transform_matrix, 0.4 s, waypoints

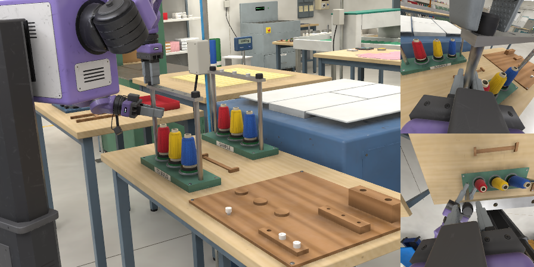R 525 85 280, 0 0 -100, -34 -94 0, 40. L 533 68 168, 49 -84 -22, -86 -51 0, 20. Base. Camera -784 -1088 534, 77 58 -25, 59 -81 -6
right matrix: 0.941 -0.337 -0.001 0.525 -0.337 -0.941 -0.001 0.085 -0.001 0.002 -1.000 0.280; gripper: 0.040
left matrix: 0.113 -0.862 0.494 0.533 -0.187 -0.507 -0.841 0.068 0.976 0.003 -0.219 0.168; gripper: 0.020
base: 0.000 0.000 0.000

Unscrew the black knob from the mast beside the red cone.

right matrix: 0.958 -0.288 -0.001 0.525 -0.288 -0.958 -0.001 0.085 -0.001 0.002 -1.000 0.280; gripper: 0.000
left matrix: 0.115 -0.862 0.495 0.534 -0.188 -0.508 -0.841 0.069 0.975 0.004 -0.220 0.168; gripper: 0.000
